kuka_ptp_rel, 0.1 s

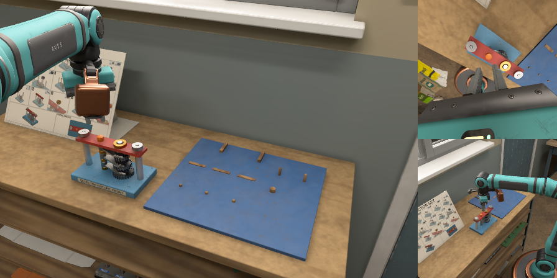R joints -2 -9 104 0 85 153, 563 15 189, 0 -1 -100, 48 -88 1, 24. Base. Camera -205 -328 619, 85 6 -52, 9 -100 3

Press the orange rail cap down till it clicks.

PTP_REL {A1 0.06, A2 -2.20, A3 0.67, A4 0.00, A5 1.55, A6 -0.07}
GRIP(59.7)
